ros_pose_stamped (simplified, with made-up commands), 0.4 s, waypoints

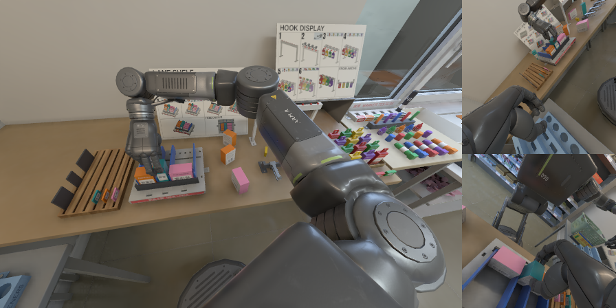R 448 -50 133, 0 3 -100, -90 44 1, 30, tips 14 24 124, 23 69 125, 6 69 125, -10 43 56, -22 41 51. L 305 400 207, 0 -1 -100, -70 71 0, 16, tips 14 -31 124, 24 -62 125, 6 -62 125, -10 -40 66, -22 -39 60. Base. Head -36 45. Camera 86 -45 509, 53 -42 -74, -58 -81 4
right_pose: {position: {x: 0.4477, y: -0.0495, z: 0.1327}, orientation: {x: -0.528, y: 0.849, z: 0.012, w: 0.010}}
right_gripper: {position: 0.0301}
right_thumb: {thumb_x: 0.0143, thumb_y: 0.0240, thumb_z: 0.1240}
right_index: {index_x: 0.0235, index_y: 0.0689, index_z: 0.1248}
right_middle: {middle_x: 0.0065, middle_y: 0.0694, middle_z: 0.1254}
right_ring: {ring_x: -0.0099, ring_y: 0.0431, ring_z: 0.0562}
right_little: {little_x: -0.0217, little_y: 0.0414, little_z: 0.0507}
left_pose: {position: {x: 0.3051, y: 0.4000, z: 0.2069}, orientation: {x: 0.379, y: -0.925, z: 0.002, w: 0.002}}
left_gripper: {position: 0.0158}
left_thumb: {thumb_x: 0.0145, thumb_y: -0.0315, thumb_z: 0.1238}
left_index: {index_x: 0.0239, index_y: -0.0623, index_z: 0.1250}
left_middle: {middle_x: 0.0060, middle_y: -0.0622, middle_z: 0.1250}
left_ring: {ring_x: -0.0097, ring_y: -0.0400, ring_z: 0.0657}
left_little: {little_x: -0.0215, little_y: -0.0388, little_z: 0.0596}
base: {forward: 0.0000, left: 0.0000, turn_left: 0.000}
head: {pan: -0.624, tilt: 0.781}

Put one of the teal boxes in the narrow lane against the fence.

right_pose: {position: {x: 0.4476, y: -0.0493, z: 0.1258}, orientation: {x: -0.528, y: 0.849, z: 0.013, w: 0.010}}
right_gripper: {position: 0.0327}
right_thumb: {thumb_x: 0.0143, thumb_y: 0.0230, thumb_z: 0.1240}
right_index: {index_x: 0.0234, index_y: 0.0699, index_z: 0.1248}
right_middle: {middle_x: 0.0066, middle_y: 0.0715, middle_z: 0.1253}
right_ring: {ring_x: -0.0100, ring_y: 0.0434, ring_z: 0.0561}
right_little: {little_x: -0.0213, little_y: 0.0414, little_z: 0.0507}
left_pose: {position: {x: 0.3053, y: 0.4005, z: 0.2067}, orientation: {x: 0.384, y: -0.923, z: 0.001, w: 0.002}}
left_gripper: {position: 0.0161}
left_thumb: {thumb_x: 0.0145, thumb_y: -0.0316, thumb_z: 0.1238}
left_middle: {middle_x: 0.0060, middle_y: -0.0621, middle_z: 0.1246}
left_ring: {ring_x: -0.0097, ring_y: -0.0400, ring_z: 0.0650}
left_little: {little_x: -0.0214, little_y: -0.0388, little_z: 0.0597}
base: {forward: -0.0002, left: -0.0008, turn_left: 0.000}
